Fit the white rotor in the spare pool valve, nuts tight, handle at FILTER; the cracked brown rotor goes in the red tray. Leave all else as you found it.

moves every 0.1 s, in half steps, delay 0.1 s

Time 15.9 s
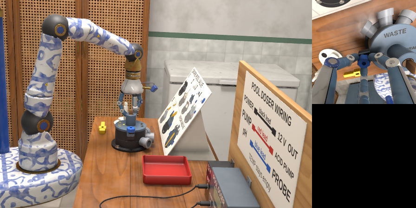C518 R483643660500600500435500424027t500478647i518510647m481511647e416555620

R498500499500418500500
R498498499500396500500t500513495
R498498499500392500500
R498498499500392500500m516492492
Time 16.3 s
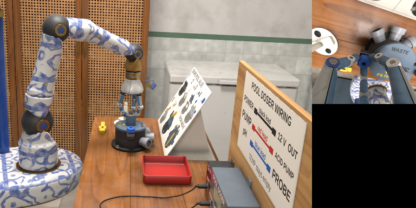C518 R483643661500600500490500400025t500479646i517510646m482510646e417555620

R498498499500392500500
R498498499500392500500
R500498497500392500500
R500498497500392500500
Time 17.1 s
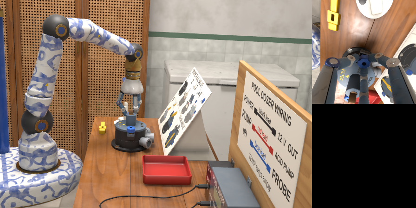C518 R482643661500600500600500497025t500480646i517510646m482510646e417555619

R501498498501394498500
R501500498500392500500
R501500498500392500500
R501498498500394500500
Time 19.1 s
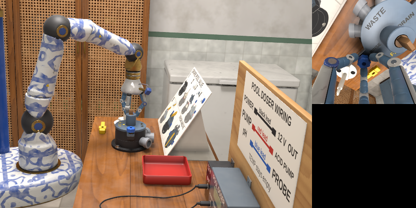C518 R483643660500600500404500472031t500477647i519512647m479512647e418555617

Rm498501500
R498498499500504500500
R498498499500538500500
R500500500500580500500
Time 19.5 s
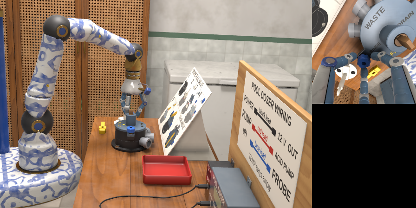C518 R482643661500600500403500476038t500473647i523513647m477513647e418555617

R502500501500602500500
R501500498500606500500
R501500498500606500500
R500500500500608500500
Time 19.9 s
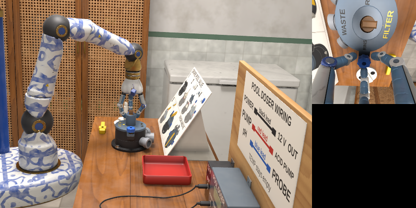C518 R483643660500600500413500549038t500473647i523513647m477513647e418555618

R500500500499608502500
R500500500499608502500
R500500500500608500500
R500498500500608500500
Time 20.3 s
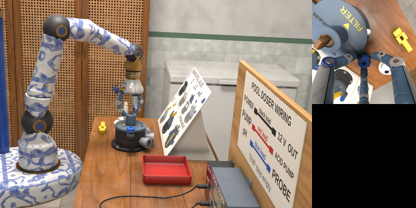C518 R483643661500600500476500597038t500473647i523513647m477513647e418555618

R500498500500608500500
R500500500499608502500
R500500500499606502500
R500500500500606500500
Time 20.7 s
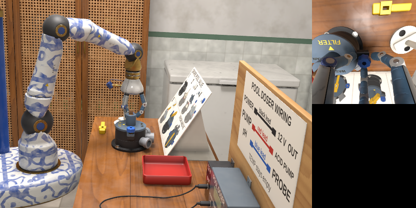C518 R483643660500600500555500584038t500473647i523513647m477513647e417555618

R500500500500608500500
R500500500500608500500
R500500500500608500500
R500498500500608500500
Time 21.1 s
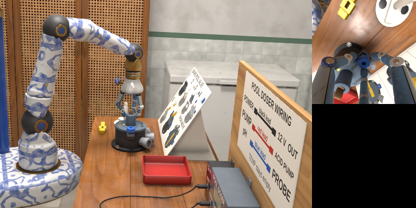C518 R483643661500600500598500518038t500473647i523513647m477513647e417555619

R500498500500608500500
R500500500500608500500
R500500500500606500500
R500500500500606500500
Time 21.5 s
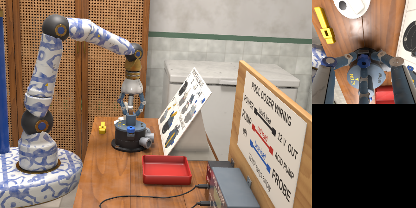C518 R483643661500600500580500440038t500473647i523513647m477513647e417555619

R501500498500608500500
R498500499499606502500
R498500499499608502500
R500500500500608500500t500502500i498499500m502499500
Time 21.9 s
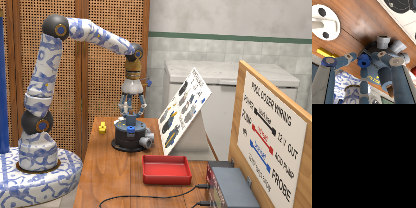C518 R483643660500600500511500401038t500473647i523513647m477513647e417555619

R500498500500606500500t500506500i495498500m504497500
R500498500500604500500m504497500
R500500500498570499500t500506500i495497500m505497500
R500500500497528500500t500500499i495497500m505498500
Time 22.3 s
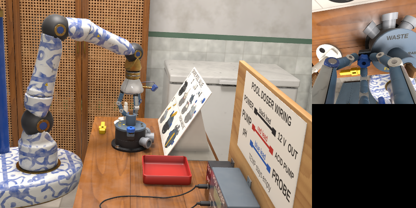C518 R483643661500600501439501421029t500477647i520511647m480511647e416555620

Ri499500500m505498500
Rt500506498i494497497m505497497
R500500500501496498500t500511497i488494494m511494494
R500500500503462500500t500510497m510494494
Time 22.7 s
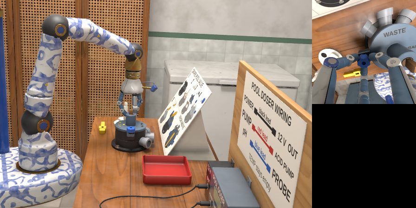C518 R483643661500600500435500424027t500478646i519510647m482510647e417555620

R500500500500420500500t500510496i487493494m512493494
R500500500500398500500m513493494
R498498499500392500500t500511495i486492493m515492493
R498498499500392500500t500513494i485491491m516491491
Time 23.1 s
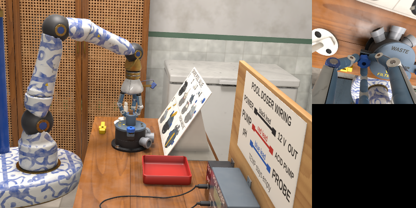C518 R483643661500600500489500401025t500480646i518510647m482510647e417555620

R498500499500392500500i484491491m517491491
R500500500500394500500
R498498499500392500500
R498498499502392501500
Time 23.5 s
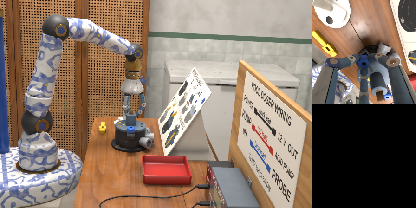C518 R483643661500600500564500423024t500480646i518510646m483510646e417555619

R501498498502392501500
R500498500501392498500
R498498499501392498500
R501498498500392500500
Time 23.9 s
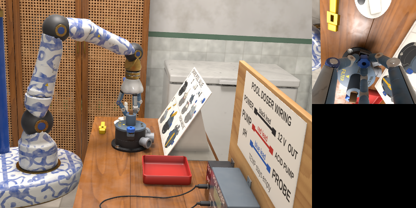C518 R483643661500600500600500495025t500480646i518510646m483510646e417555619

R501500498500392500500
R501498498500392500500
R500498500500392500500
R500498500500392500500
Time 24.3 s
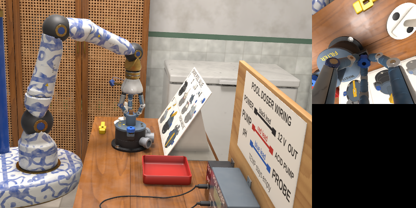C518 R483643661500600500572500570025t500480646i518510646m483510646e417555619

R501498498500392500500t500513494i483492492m516492492
R501498498500392500500
R500498500501392498500
R500500500503392500500
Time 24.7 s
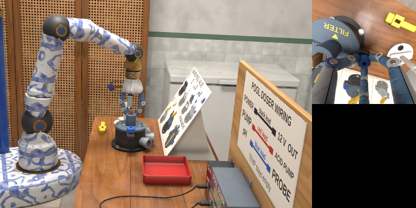C518 R483643660500600500499500600025t500480646i518510647m483511646e418555618

R500500500500392500500
R500498500500392500500
R500498500500392500500
R500500500500394500500
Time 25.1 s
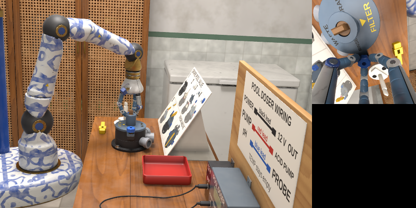C518 R483643660500600500426500567025t500480646i517510647m482511647e418555618

R500500500500392500500t500511495i486493493m514493493
R499498502500392500500t500505498i494497497m506497497
R499498502501396498500t500499500i501500500m500501500
R499500502501428498500t500499500m499501500
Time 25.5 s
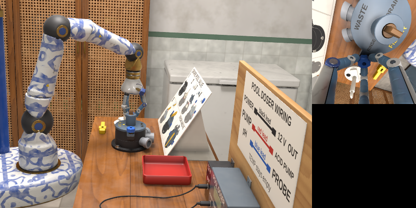C518 R483643661500600500400500492026t500480646i518511647m482511647e418555617

R498500499500472500500t500498500i501501500m499501500
R500500500t500498500i501501500m498501500
Rt500496500i504503500m496502500
Rt500495500
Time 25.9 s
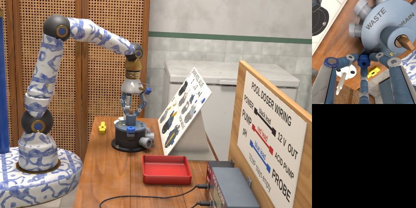C518 R483643661500600500404500471030t500477646i520512647m480512647e418555617

Rt500497500
R500500500500502500500
R500500500500530500500i501500500
R500498500500572500500
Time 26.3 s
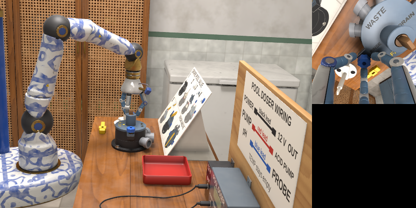C518 R483643661500600500403500474038t500473646i523514647m477513647e418555617

R500498500500594500500
R500500500500600500500
R500500500500600500500
R500500500499600502500
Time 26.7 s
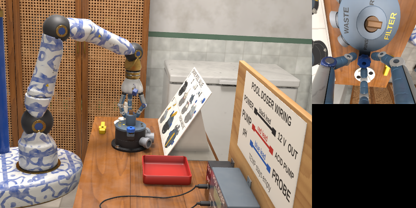C518 R483643661500600500410500543038t500473646i523514647m477513647e418555617

R500500500499600502500
R501500498500600500500
R498498499500602500500
R500500500500602500500
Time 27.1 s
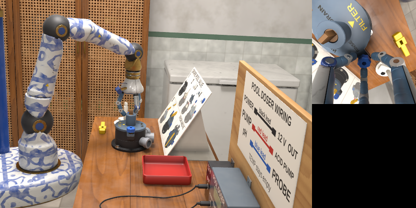C518 R483643660500600500464500593038t500473646i523514647m477513647e418555618

R500500500499600502500
R500500500499600502500
R500500500500600500500
R500500500500602500500
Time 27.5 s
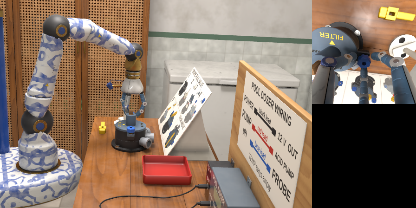C518 R483643661500600500538500592038t500473646i523514647m477513647e418555618

R500498500500602500500
R500500500500600500500
R501500498500600500500
R500500500500602500500
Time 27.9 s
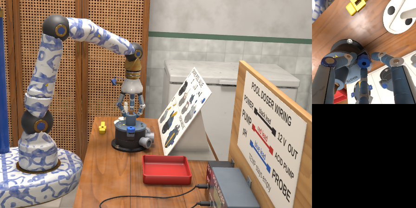C518 R483643660500600500592500540038t500473646i523514647m477513647e417555618

R500500500500602500500
R500498500500600500500
R500498500500600500500
R500500500500600500500t500501500i499499500m502499500
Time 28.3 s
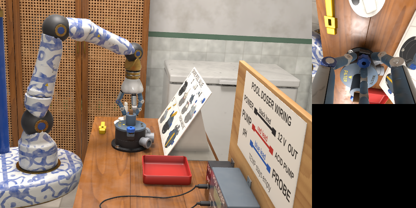C518 R483643661500600500594500465038t500473646i523514647m477513647e417555619

R500500500500602500500t500505500i495497500m505497500
R500500500499600502500
R500500500500570500500t500505500i495497500m505497500
R500500500500528500500t500505500i495497500m505497500
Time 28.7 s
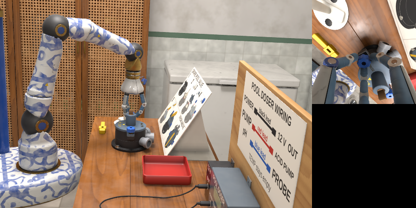C518 R483643661500600500546500411030t500477647i520511647m480511647e417555619

R498498499500506500500t500499500i495497500m501499500
Rt500503498i494497497m505497497
R500500500500498500500t500509496i489494494m511493494
R500500500500468500500t500513495i486493492m514492492
